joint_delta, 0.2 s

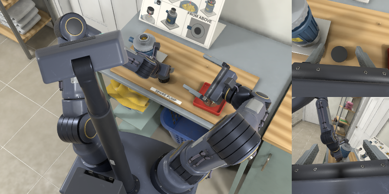R joints 19 -9 -7 132 69 79 25, 332 -141 361, 38 92 -7, 85 -31 42, 110. L joints 3 46 32 118 -117 47 -73, 518 51 101, 66 -7 -75, -11 -99 0, 76. Torso joints 566. Camera -342 -284 1244, 50 26 -83, 35 -93 -8

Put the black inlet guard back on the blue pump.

R501501499501500501497500 L506537489511412528567500 T501
